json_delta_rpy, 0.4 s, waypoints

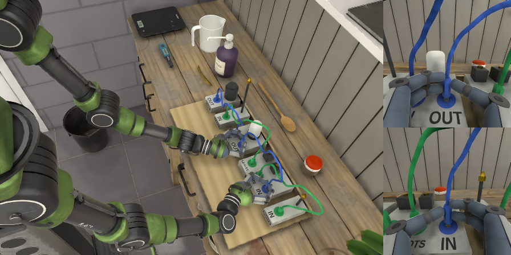R 703 -173 93, 100 0 -4, 0 -100 6, 8, tips 0 -13 129, 12 12 131, -12 14 131. L 704 32 94, 100 1 -3, 0 -100 -7, 9, tips 0 13 129, 12 -12 131, -12 -13 131. Base. Camera 259 -512 1099, 21 54 -81, 94 -35 2

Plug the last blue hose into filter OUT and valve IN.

{"right": {"position": {"x": -0.1, "y": 0.0, "z": -2.6}, "rotation": {"roll": 0.0, "pitch": 0.2, "yaw": 0.0}, "grip": 0.00, "thumb": {"thumb_x": 0.0, "thumb_y": 6.1, "thumb_z": -3.3}, "index": {"index_x": 0.0, "index_y": -4.4, "index_z": -2.3}, "middle": {"middle_x": 0.0, "middle_y": -5.2, "middle_z": -2.8}}, "left": {"position": {"x": -0.3, "y": 0.5, "z": -2.5}, "rotation": {"roll": 0.0, "pitch": 0.2, "yaw": 0.0}, "grip": 0.00, "thumb": {"thumb_x": 0.0, "thumb_y": -4.7, "thumb_z": -2.2}, "index": {"index_x": 0.0, "index_y": 3.3, "index_z": -1.8}, "middle": {"middle_x": 0.0, "middle_y": 4.8, "middle_z": -2.0}}, "base": {"forward": 0.1, "left": 0.0, "turn_left": 0.0}}
